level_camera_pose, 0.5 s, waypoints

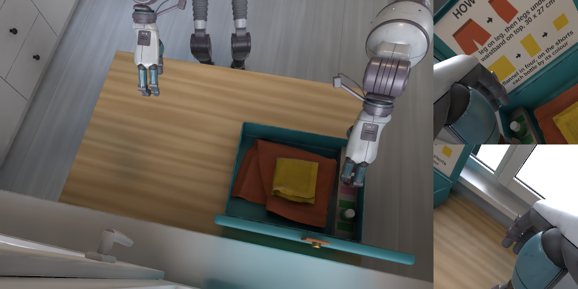R -217 865 560, -3 98 -18, -12 -18 -98, 65, tips 21 16 153, 30 101 155, 6 101 155. L 315 868 288, 6 99 -13, 24 11 96, 57, tips 21 -19 153, 30 -97 154, 5 -97 155. Camera 1873, -4 93 37, 100 4 0
R446716390497598482488482402065t500500500i500500500m500500500 L579717322506599487524511596057t500500500i500500500m500500500

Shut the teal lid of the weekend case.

L578713321506599485523513596059t500501500m500499500
